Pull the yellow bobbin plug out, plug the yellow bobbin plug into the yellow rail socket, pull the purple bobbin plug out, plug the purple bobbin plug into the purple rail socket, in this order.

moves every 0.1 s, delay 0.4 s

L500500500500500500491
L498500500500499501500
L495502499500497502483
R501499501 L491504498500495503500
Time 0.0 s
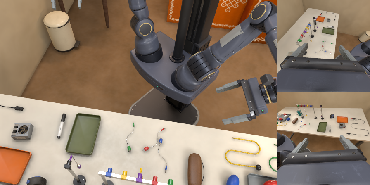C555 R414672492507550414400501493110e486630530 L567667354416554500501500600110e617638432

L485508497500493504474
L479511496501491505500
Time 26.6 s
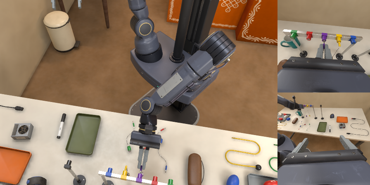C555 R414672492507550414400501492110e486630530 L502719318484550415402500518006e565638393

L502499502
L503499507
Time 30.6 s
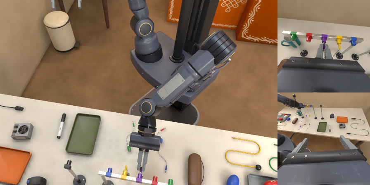C555 R414672492507550414400501492110e486630530 L501718316485556418402500518006e565638393

hold
hold
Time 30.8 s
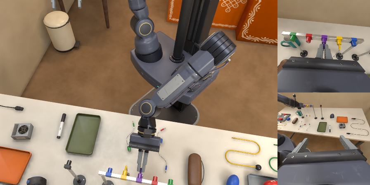C555 R414672492507550414400501492110e486630530 L501718315485556418402500518006e565638392

hold
hold
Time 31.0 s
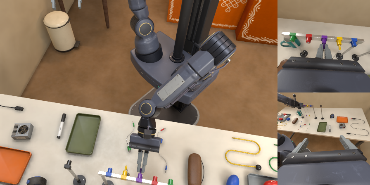C555 R414672492507550414400501492110e486630530 L501718315486556419402500518006e565638392

hold
L500499498
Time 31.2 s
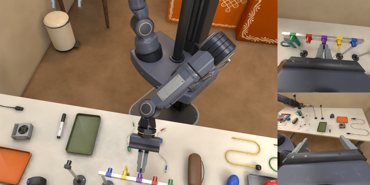C555 R414672492507550414400501492110e486630530 L501718315486556419402500518006e565638392

L500499500
L500499501
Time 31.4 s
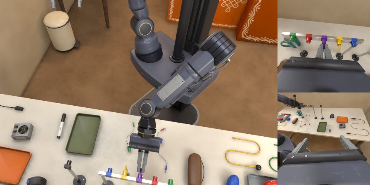C555 R414672492507550414400501492110e486630530 L501718315486556419402500518006e565638392

hold
hold
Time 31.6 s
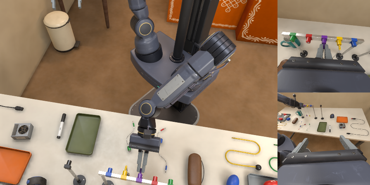C555 R414672492507550414400501492110e486630530 L501718315486556419402500518006e565638392

L500499501500501500518
hold
